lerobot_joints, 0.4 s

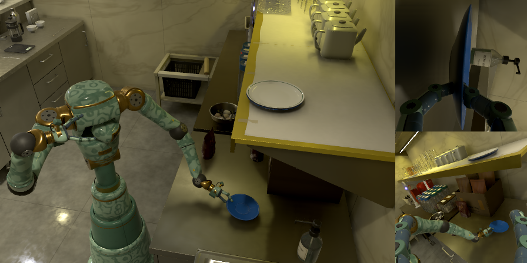R joints 72 37 -13 96 -54 80 -97, 362 -110 618, -2 100 -7, 96 -1 -28, 83, tips 0 -50 96, 0 49 97. L joints 20 45 -56 55 -65 -41 -36, 433 419 44, 87 42 -25, 22 10 97, 0, tips 0 0 95, 0 -9 95. Torso joints 498. Camera 1232 -288 1201, -68 44 -59, 55 83 0
{"right_j1.pos": 71.6, "right_j2.pos": 37.1, "right_j3.pos": -12.9, "right_j4.pos": 95.9, "right_j5.pos": -54.0, "right_j6.pos": 80.2, "right_j7.pos": -96.8, "right_grip.pos": 100, "right_thumb_x.pos": 0.0, "right_thumb_y.pos": -49.5, "right_thumb_z.pos": 96.4, "right_index_x.pos": 0.0, "right_index_y.pos": 49.0, "right_index_z.pos": 96.9, "left_j1.pos": 20.2, "left_j2.pos": 44.8, "left_j3.pos": -56.3, "left_j4.pos": 55.3, "left_j5.pos": -65.4, "left_j6.pos": -40.7, "left_j7.pos": -36.1, "left_grip.pos": 0, "left_thumb_x.pos": 0.0, "left_thumb_y.pos": -0.5, "left_thumb_z.pos": 94.7, "left_index_x.pos": 0.0, "left_index_y.pos": -8.6, "left_index_z.pos": 94.7, "t1.pos": 498.2}

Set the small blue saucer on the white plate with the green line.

{"right_j1.pos": 71.6, "right_j2.pos": 37.1, "right_j3.pos": -12.8, "right_j4.pos": 95.9, "right_j5.pos": -54.0, "right_j6.pos": 80.3, "right_j7.pos": -96.8, "right_grip.pos": 100, "right_thumb_x.pos": 0.0, "right_thumb_y.pos": -49.5, "right_thumb_z.pos": 96.5, "right_index_x.pos": 0.0, "right_index_y.pos": 49.0, "right_index_z.pos": 96.9, "left_j1.pos": 17.5, "left_j2.pos": 49.0, "left_j3.pos": -54.5, "left_j4.pos": 64.3, "left_j5.pos": -64.5, "left_j6.pos": -46.3, "left_j7.pos": -39.0, "left_grip.pos": 0, "left_thumb_x.pos": 0.0, "left_thumb_y.pos": -21.5, "left_thumb_z.pos": 75.6, "left_index_x.pos": 0.0, "left_index_y.pos": 22.4, "left_index_z.pos": 69.6, "t1.pos": 498.3}
